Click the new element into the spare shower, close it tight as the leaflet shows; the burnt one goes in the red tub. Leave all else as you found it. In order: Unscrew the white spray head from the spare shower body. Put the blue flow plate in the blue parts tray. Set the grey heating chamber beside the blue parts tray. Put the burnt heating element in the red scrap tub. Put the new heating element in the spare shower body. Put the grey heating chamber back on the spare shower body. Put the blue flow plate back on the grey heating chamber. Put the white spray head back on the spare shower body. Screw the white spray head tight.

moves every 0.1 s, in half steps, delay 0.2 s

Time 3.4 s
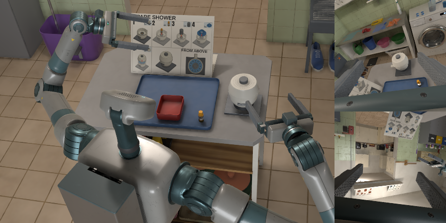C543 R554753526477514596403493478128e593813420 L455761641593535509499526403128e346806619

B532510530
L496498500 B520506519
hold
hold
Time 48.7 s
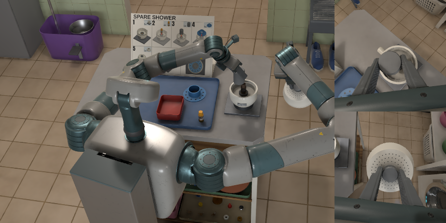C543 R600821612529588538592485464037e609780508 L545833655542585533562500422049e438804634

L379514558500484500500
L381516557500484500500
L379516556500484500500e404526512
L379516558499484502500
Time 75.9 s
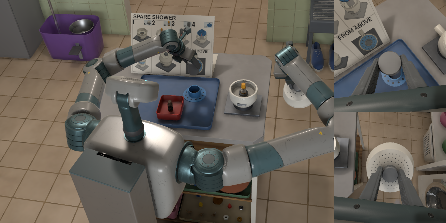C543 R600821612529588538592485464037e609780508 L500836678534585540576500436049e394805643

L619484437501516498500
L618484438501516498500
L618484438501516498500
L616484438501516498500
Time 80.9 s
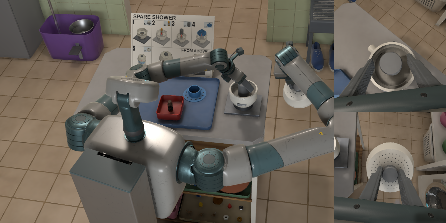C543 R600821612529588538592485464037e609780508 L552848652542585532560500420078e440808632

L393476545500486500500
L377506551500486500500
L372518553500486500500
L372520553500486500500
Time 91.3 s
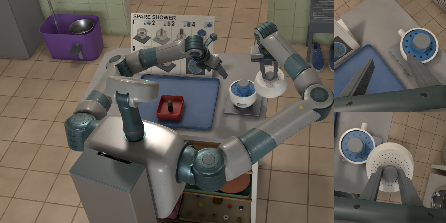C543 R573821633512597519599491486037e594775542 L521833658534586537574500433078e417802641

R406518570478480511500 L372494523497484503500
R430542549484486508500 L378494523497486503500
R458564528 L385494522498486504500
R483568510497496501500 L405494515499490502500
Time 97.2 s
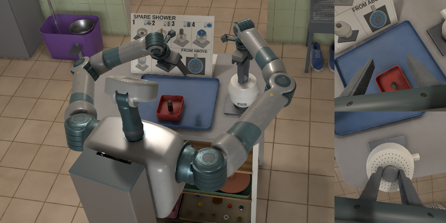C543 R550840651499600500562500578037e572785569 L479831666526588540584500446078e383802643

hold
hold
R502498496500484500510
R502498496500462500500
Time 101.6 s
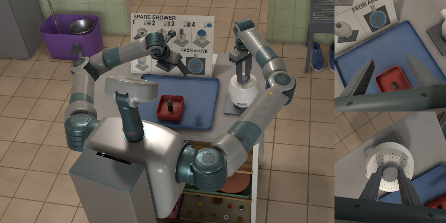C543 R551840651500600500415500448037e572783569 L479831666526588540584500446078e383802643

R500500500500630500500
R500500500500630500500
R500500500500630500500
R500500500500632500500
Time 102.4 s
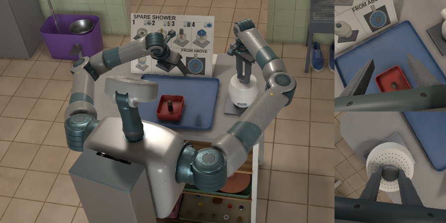C543 R550840651499600500451500587037e572784569 L479831666526588540584500446078e383802643

R501500498498630499500
R501500498498630499500
R501500498498624499500
R501500498498586499500
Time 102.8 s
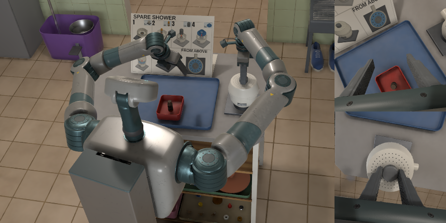C543 R550840651500600500528500596037e572784569 L479831666526588540584500446078e383802643

hold
R501498498500514500500
hold
hold
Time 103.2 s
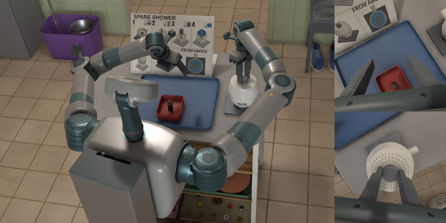C543 R550840651500600500575500566037e572784569 L479831666526588540584500446078e383802643

hold
R501498498500482500510
R501498498500460500500
R501498498500426500500
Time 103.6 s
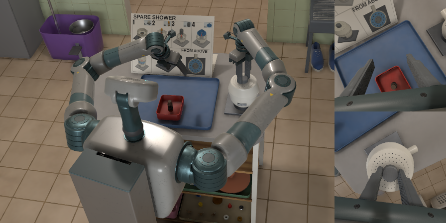C543 R550840651500600500577500564037e572785569 L479831666526588540584500446078e383802643

R499498497500396500500
R499498497500378500500
R499498497500372500500
R499498497500370500500
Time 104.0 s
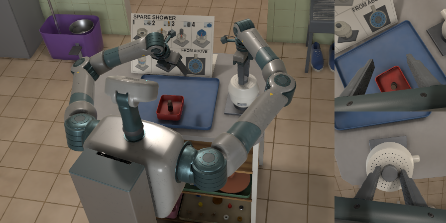C543 R551840651500600500538500592047e572784569 L479831666526588540584500446078e383802643

R499498497500368500500
R499498497500368500500
R499498497500368500500
R501498498502370501500
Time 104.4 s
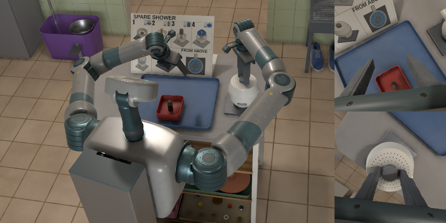C543 R550841651500600500460500592047e572784569 L479831666526588540584500446078e383802643

R501498498502370501500
R502498496500370500500
R500496496500368500500
R499496497500368500500
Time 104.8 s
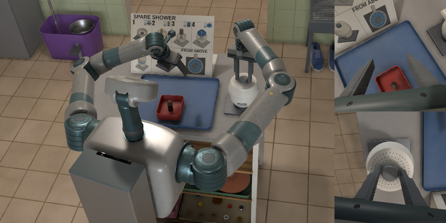C543 R551841651500600500406500535047e572783569 L479831666526588540584500446078e383802643

R499498497500370500500
R499498497500370500500
R499498497500370500500
R499498497499368502500
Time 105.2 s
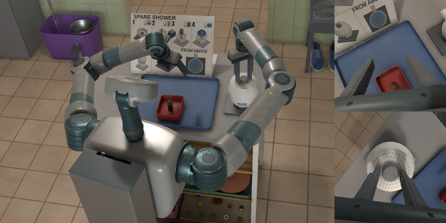C543 R550840651500600500410500457047e572783569 L479831666526588540584500446078e383802643

R501498498499368502500
R502498496500368500500
R500498496500370500500
R500498496500370500500
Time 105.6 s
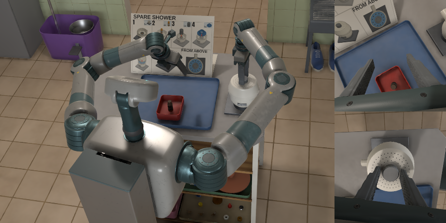C543 R551840651500600500469500405047e572782569 L479831666526588540584500446078e383802643

R499498497500376500500
R499498497500414500500
R499498497500456500500
hold
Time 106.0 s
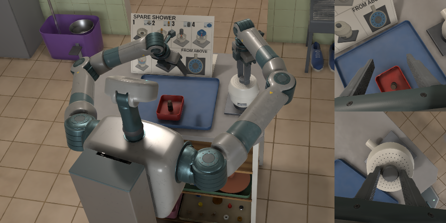C543 R551840651500600500544500410047e572782569 L479831666526588540584500446078e383802643

hold
hold
R501498498500518500460
R501498498500538500460
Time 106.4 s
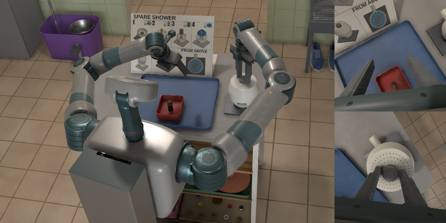C543 R550840651500600500554500416047e572782569 L479831666526588540584500446078e383802643

R498500499502574501463
R499500497502604501500
R499500497502622501500
R499500497500628500500
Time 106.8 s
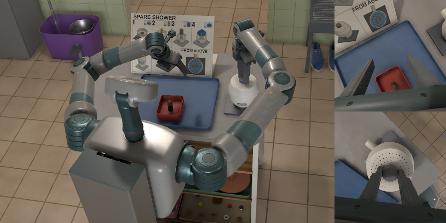C543 R551840651500600499527499404037e572782569 L479831666526588540584500446078e383802643

R498500499500630500500
R500500500500630500500
R500500500501630498500
R500500500501630498500
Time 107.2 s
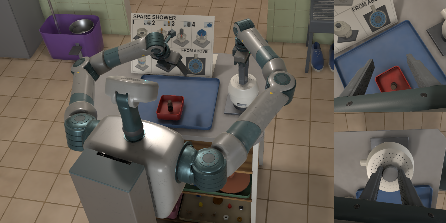C543 R551841651500600500451499413037e572782569 L479831666526588540584500446078e383802643

R500500500501632498500
R500500500501632498500
R500500500501632498500
R500500500501630498500
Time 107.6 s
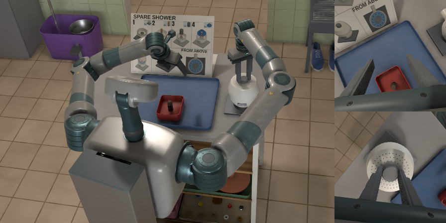C543 R551841651500600500403499475037e572783569 L479831666526588540584500446078e383802643

R500500500501630498500
R500500500501630498500
R500500500500630500500
R500500500498630499500
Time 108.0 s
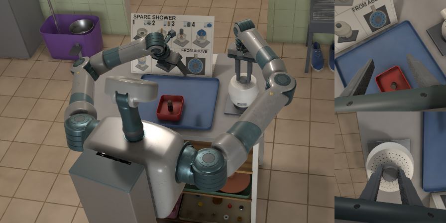C543 R550841651499600500415500552037e572783569 L479831666526588540584500446078e383802643

R501500498498632499500
R501500498498632499500
R501500498498632499500
R501500498498630499500
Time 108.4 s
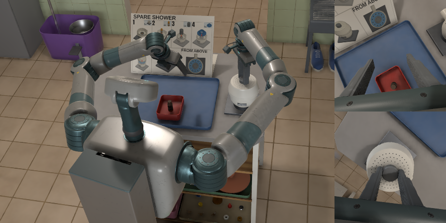C543 R550841651499600500478500598037e572784569 L479831666526588540584500446078e383802643

R501500498498630499500
R501500498498622499500
R501500498498586499500
R501498498498544499500
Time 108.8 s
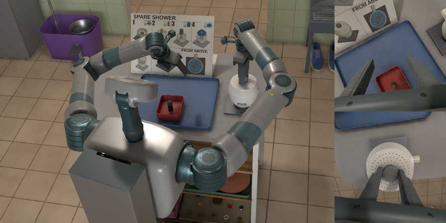C543 R550841651500600501555500583037e572784568 L479831666526588540584500446078e383802643

hold
hold
hold
R501498498500482500510
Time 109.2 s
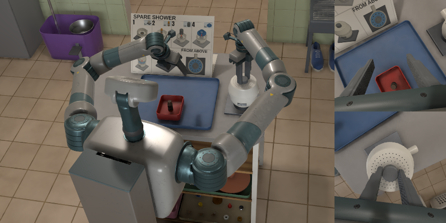C543 R550841651500600500576500564037e572784569 L479831666526588540584500446078e383802643

R501498498500462500500
R501498498500426500500
R499498497500396500500
R499498497500376500500
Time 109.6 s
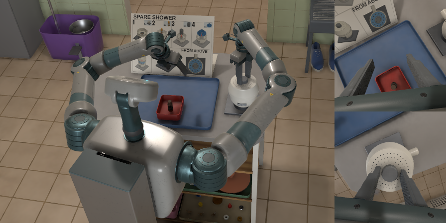C543 R551841651500600500567500574047e572784569 L479831666526588540584500446078e383802643

R499498497500370500500
R499498497500370500500
R499498497500368500500
R499498497500368500500
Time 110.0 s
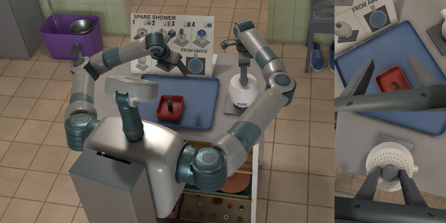C543 R551841651500600500499500600047e572784569 L479831666526588540584500446078e383802643

R499498497500368500500
R501498498500368500500
R501498498502368501500
R501498498502368501500
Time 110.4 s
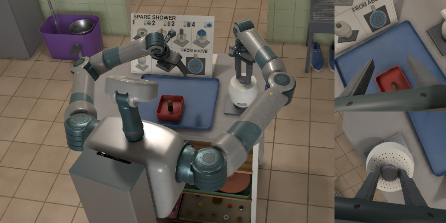C543 R550841651500600500427500568047e572783569 L479831666526588540584500446078e383802643

R500498496500370500500
R500496496500370500500
R499496497500368500500
R499498497500368500500
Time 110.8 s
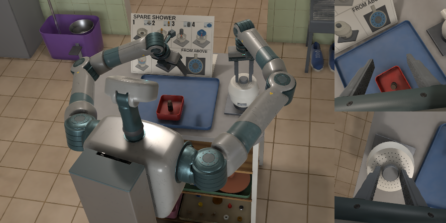C543 R551841651500600500400500495047e572783569 L479831666526588540584500446078e383802643

R499498497500368500500
R499498497500368500500
R499498497500368500500
R500498496500368500500
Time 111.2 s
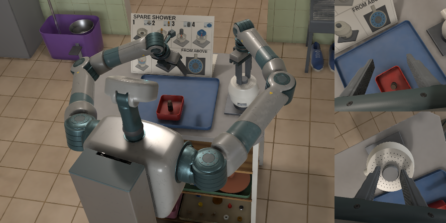C543 R550841651500600500435500424047e572783569 L479831666526588540584500446078e383802643

R502498496500368500500
R501498498499368502500
R501498498499376502500
R499498497500414500500
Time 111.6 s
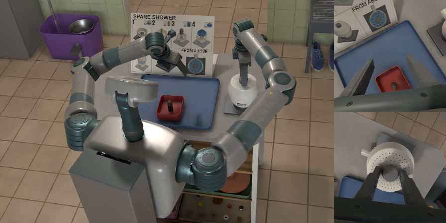C543 R551841651500600500511500401047e572782569 L479831666526588540584500446078e383802643

hold
hold
R499498497500498500500
hold
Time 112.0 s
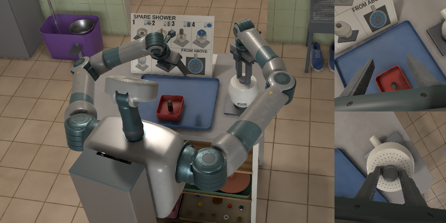C543 R550841651500600500555500417047e572782569 L479831666526588540584500446078e383802643

hold
R499498497500516500460
R502498496500538500460
R501498498500570500461
R499498497500600500500
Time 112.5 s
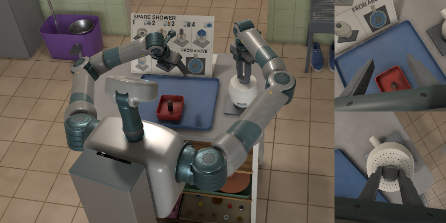C543 R551841651500600500551500414037e572782569 L479831666526588540584500446078e383802643

R499498497500618500500
R499498497500624500500
R499498497500624500500
R498498499500624500500
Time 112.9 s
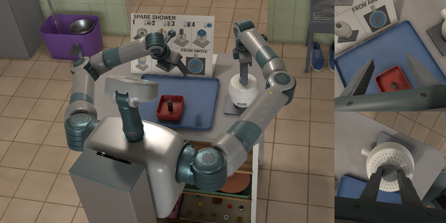C543 R551841651500600500494500400037e572782569 L479831666526588540584500446078e383802643

R498498499500624500500
R500498500500626500500
R500498500500626500500
R500498500500626500500
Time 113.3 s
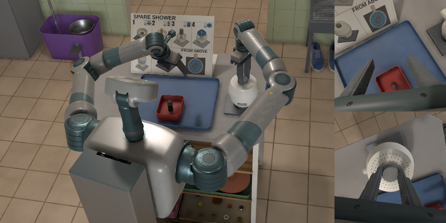C543 R551841651500600500426500432037e572783569 L479831666526588540584500446078e383802643

R500498500500624500500
R500498500500624500500
R500498500500624500500
R500498500500626500500
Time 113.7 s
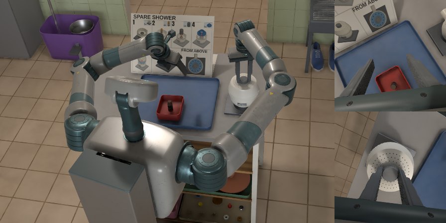C543 R550841651500600500400500503037e572783569 L479831666526588540584500446078e383802643

R500498500500626500500
R500498500500624500500
R500498500498624499500
R500498500498622499500
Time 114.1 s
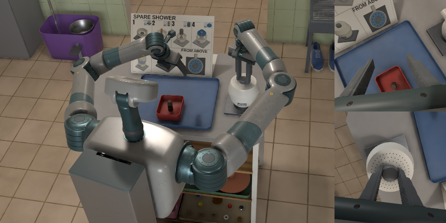C543 R550841651499600500430500572037e572783569 L479831666526588540584500446078e383802643

R501500498498612499500
R501500498498600499500
R501500498498584499500
R501500498498572499500
